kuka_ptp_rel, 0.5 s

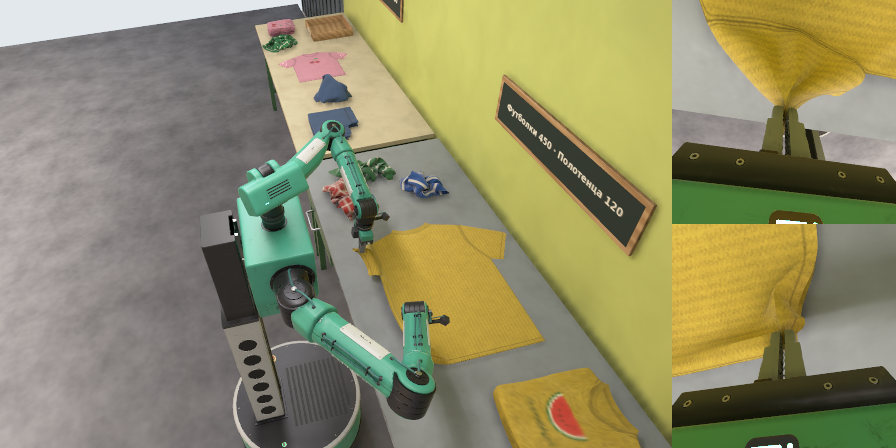R joints 93 60 -119 127 67 -65 73, 452 -270 861, 13 1 -99, 0 -100 -1, 3. L joints 98 48 -115 134 87 -73 84, 375 187 917, -11 0 -99, 0 -100 0, 4. Torso joints 649. Base. Camera 47 -1124 2297, 13 73 -68, 97 -23 -6

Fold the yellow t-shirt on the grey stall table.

R: PTP_REL {A1 2.03, A2 -4.36, A3 2.57, A4 -9.45, A5 16.33, A6 -4.28, A7 -10.22}
R: GRIP(1.6)
L: PTP_REL {A1 3.30, A2 -2.02, A3 3.23, A4 -11.39, A5 12.06, A6 -4.04, A7 -11.47}
L: GRIP(1.6)
